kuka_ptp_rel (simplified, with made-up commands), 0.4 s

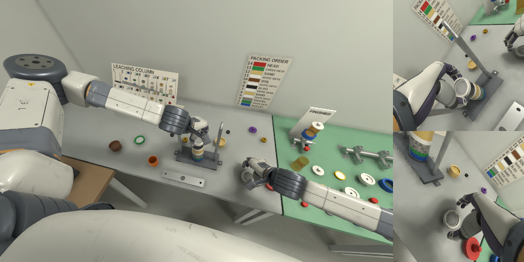R joints 47 57 -86 127 19 -58 63, 416 -148 46, 0 1 -100, 92 39 0, 77, tips 15 1 124, 24 93 126, 6 93 125, -10 40 66, -21 39 60. L joints 96 45 -114 129 42 -61 78, 462 100 171, 1 2 -100, -92 39 0, 52, tips 15 -10 124, 24 -77 126, 6 -77 125, -10 -43 56, -22 -42 51. Torso joints 728. Base. Head 15 51. Camera 123 19 653, 61 16 -78, 26 -97 0

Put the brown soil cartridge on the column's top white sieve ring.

R: PTP_REL {A1 -0.01, A2 0.03, A3 -0.01, A4 -0.02, A5 -0.01, A6 0.05, A7 0.00}
R: GRIP(76.5)
L: PTP_REL {A1 1.80, A2 -0.11, A3 1.33, A4 -0.66, A5 3.35, A6 -0.99, A7 -0.62}
L: GRIP(79.1)
L: SET_thumb({thumb_x -0.1, thumb_y 9.2, thumb_z 0.0})
L: SET_index({index_x 0.1, index_y -15.0, index_z 0.0})
L: SET_middle({middle_x 0.0, middle_y -15.1, middle_z 0.1})
L: SET_ring({ring_x -0.2, ring_y 2.0, ring_z 7.5})
L: SET_little({little_x -0.9, little_y 0.3, little_z 3.6})
